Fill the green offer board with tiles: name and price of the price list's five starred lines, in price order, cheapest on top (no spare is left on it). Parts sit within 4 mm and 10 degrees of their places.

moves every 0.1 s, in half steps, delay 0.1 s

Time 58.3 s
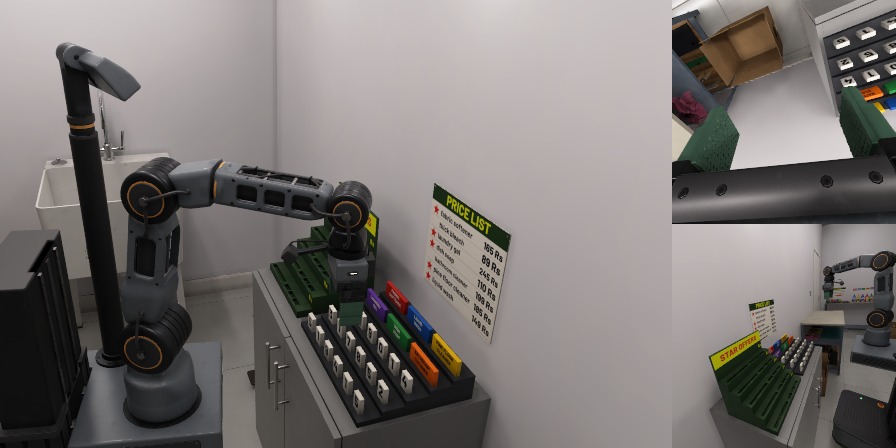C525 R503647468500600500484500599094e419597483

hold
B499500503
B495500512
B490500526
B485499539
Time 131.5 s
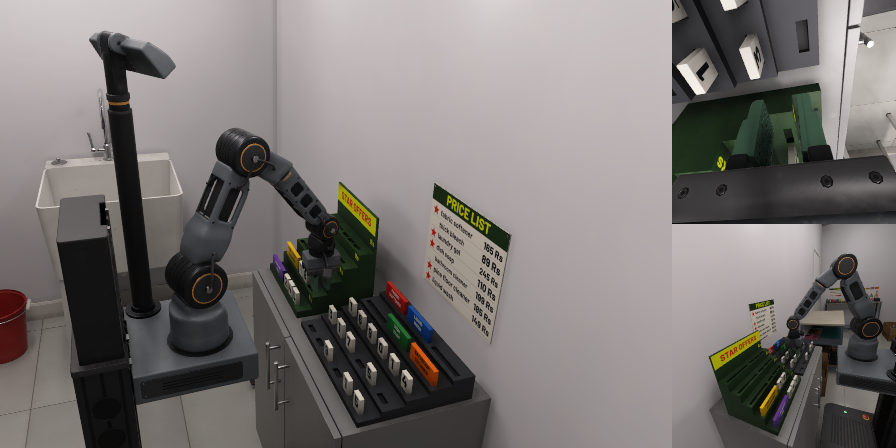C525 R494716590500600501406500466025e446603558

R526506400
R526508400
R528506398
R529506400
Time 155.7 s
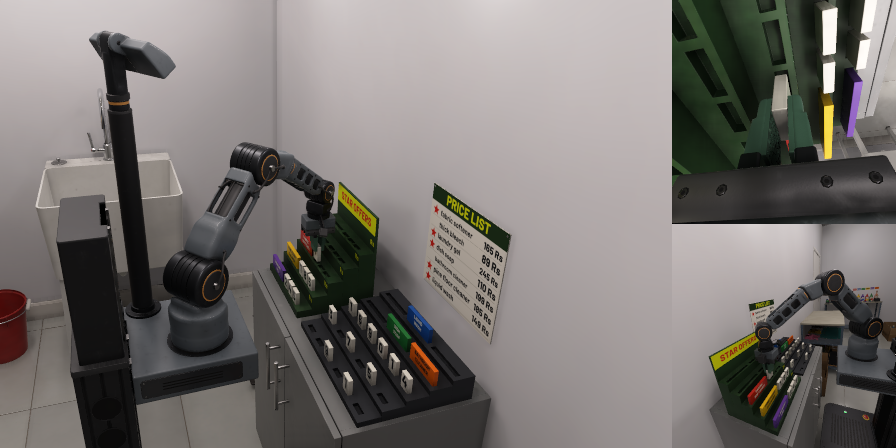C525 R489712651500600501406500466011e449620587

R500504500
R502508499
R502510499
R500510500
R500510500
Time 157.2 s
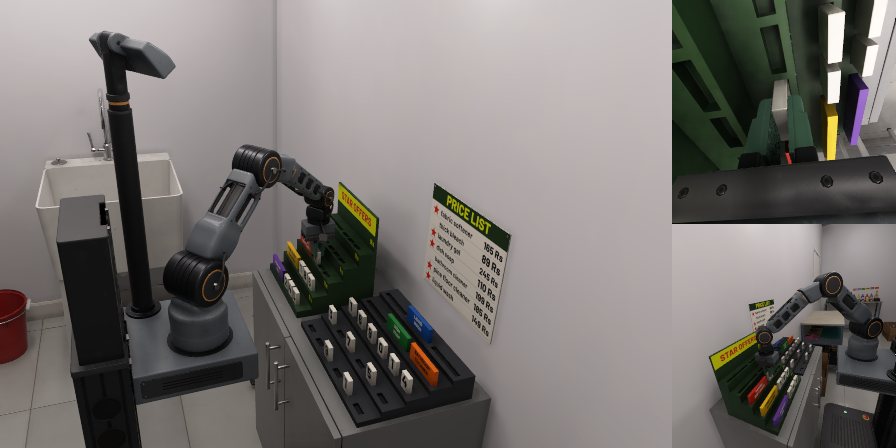C525 R489717651500600501406500466022e450622589

hold
hold
R500488500
R502470499
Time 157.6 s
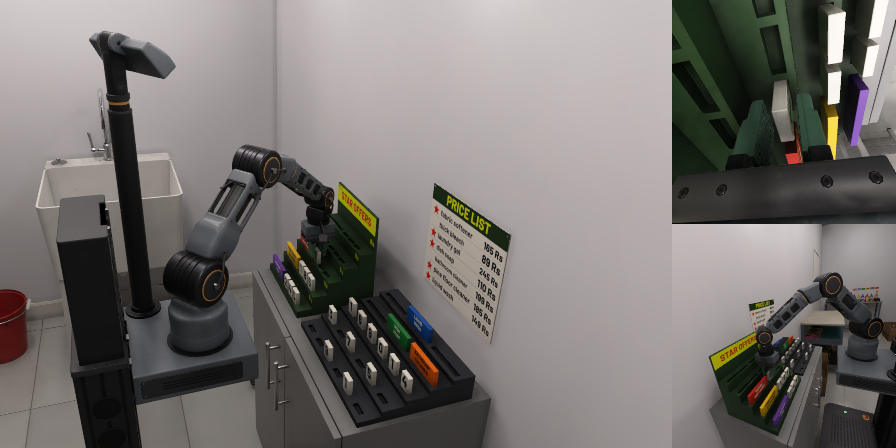C525 R489716651500600501406500466025e450622589

R507456486
R516452464
R528462438
R539482417
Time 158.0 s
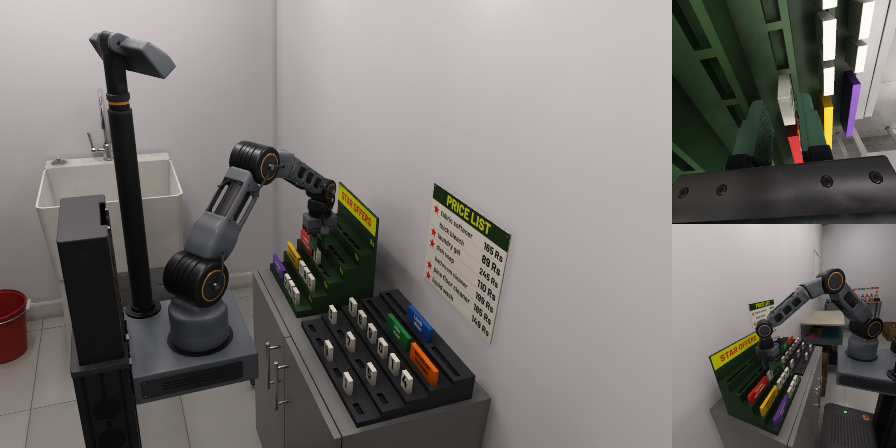C525 R492707646500600501406500466025e449616582

R546502407
R546512407
R546514407
R546514407
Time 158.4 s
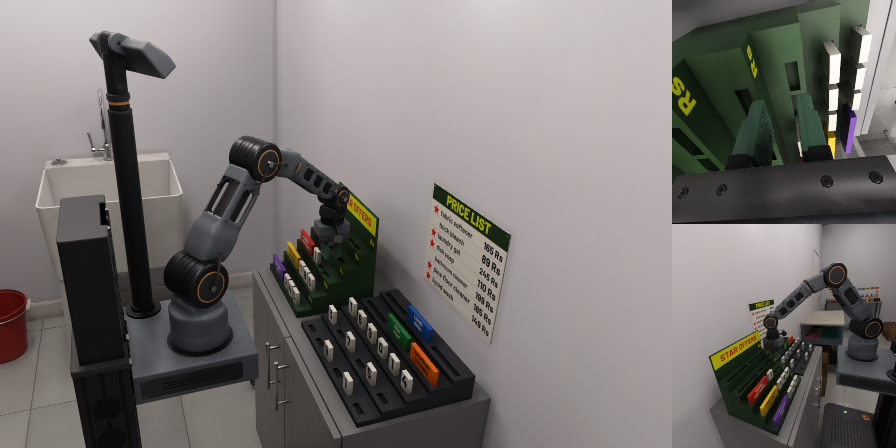C525 R502708626500600501406500466025e452611572

R544514405
R544514405
R546516407
R546518407
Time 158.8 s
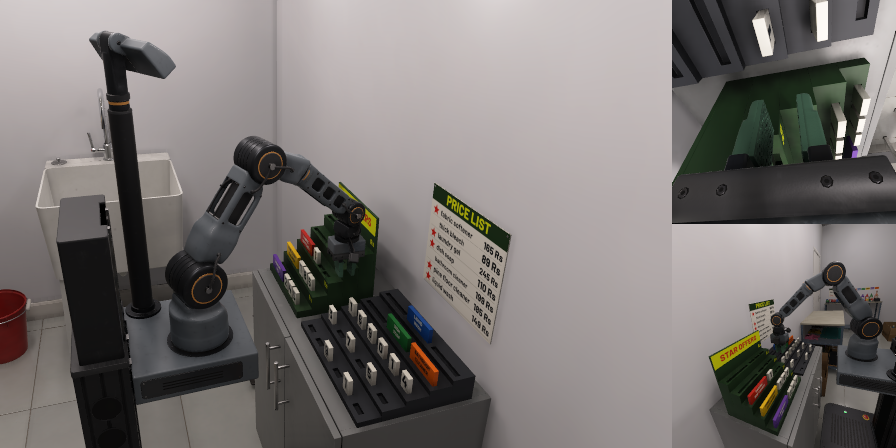C525 R514711602500600501406500466025e456610564

R542528412
R539544423
R529550445
R513546472
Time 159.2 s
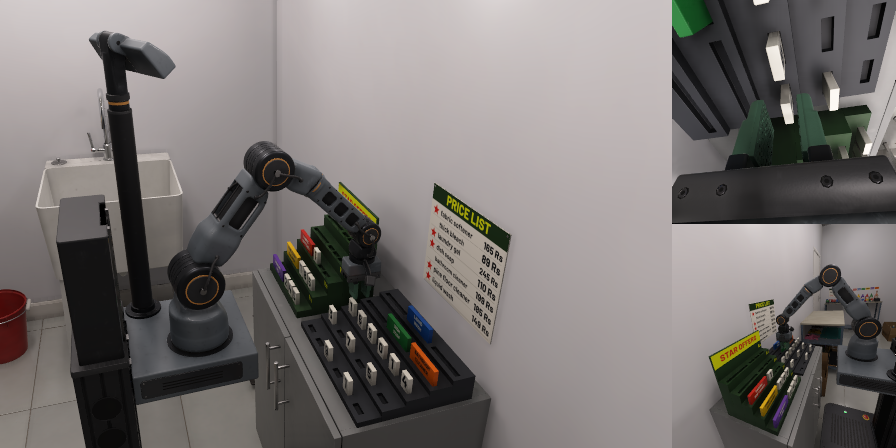C525 R521718587499600501406500466025e463613560

R503532492
R500514500
hold
R500500500
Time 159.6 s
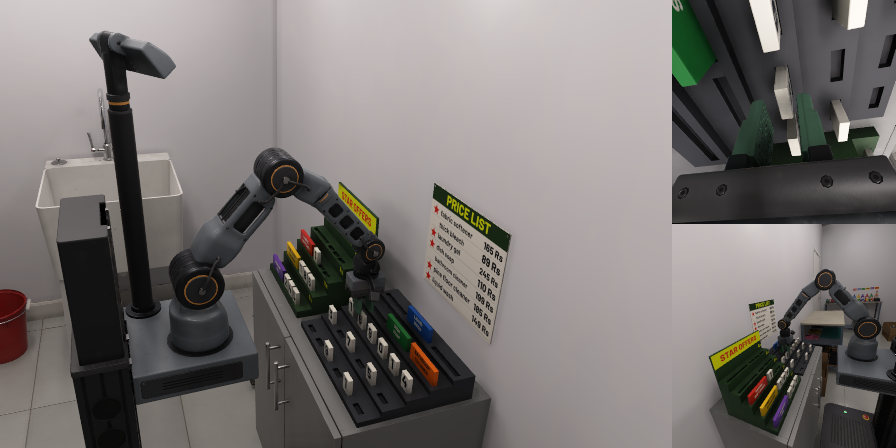C525 R522724585500600501406500466025e466615560

hold
R500508500
R500520500
R500528500
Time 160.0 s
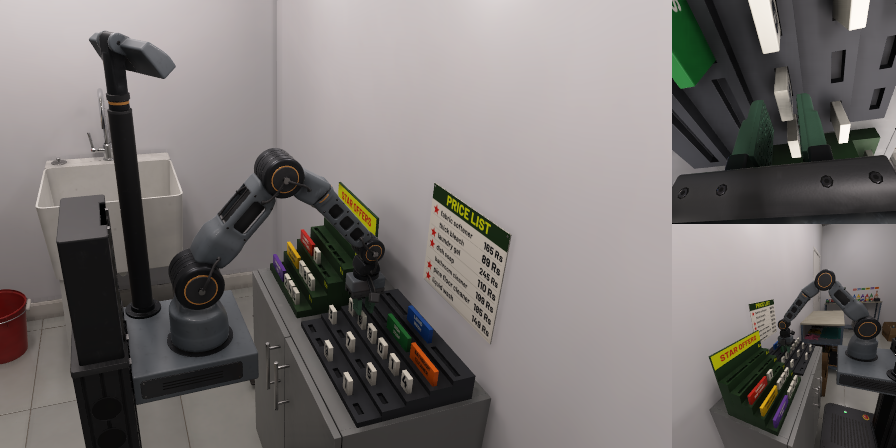C525 R522727585500600501406500466025e467616561

R500528500
R498522501
hold
hold
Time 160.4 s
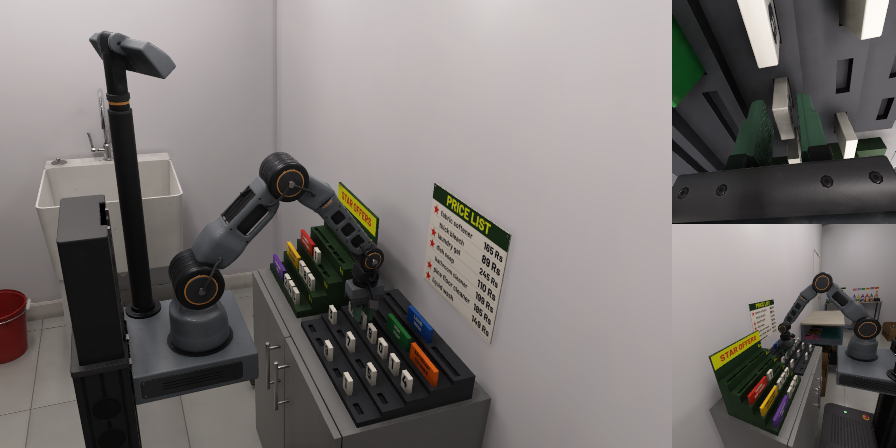C525 R522731585500600501406500466025e469618562

R500500497500500500475
hold
R500500500
hold
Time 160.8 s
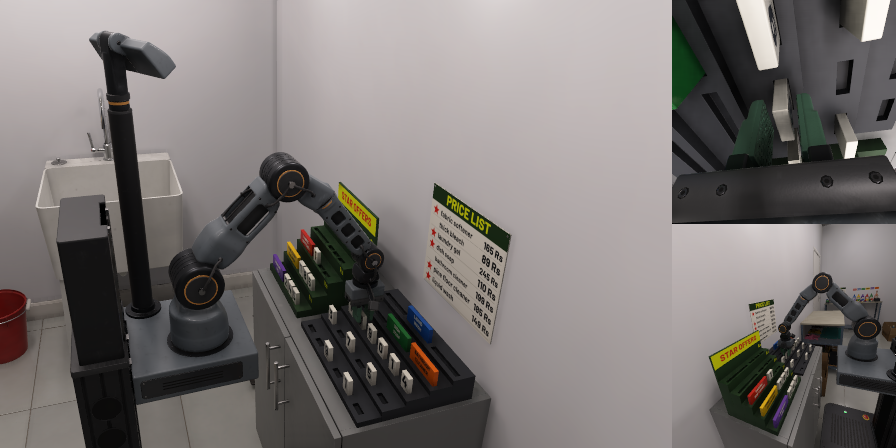C525 R522731584500600501406500466023e469618561

hold
hold
hold
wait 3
R500480500
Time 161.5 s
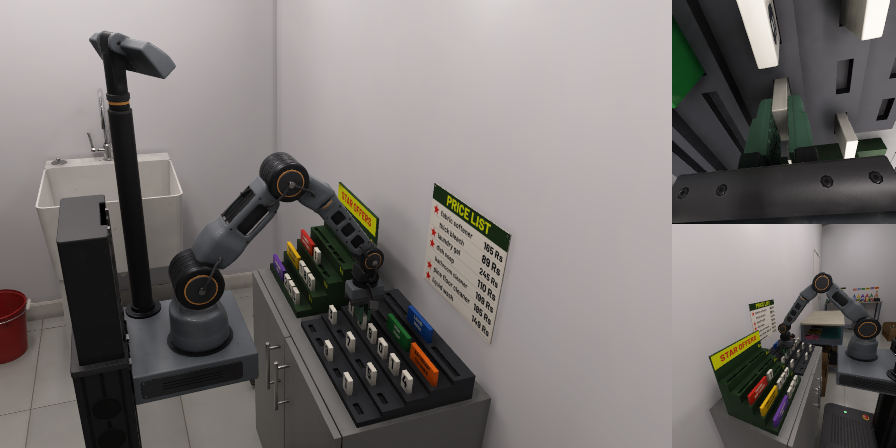C525 R522731585500600501406500466011e469618562

R497456503
R490434516
R482424534
R471434560
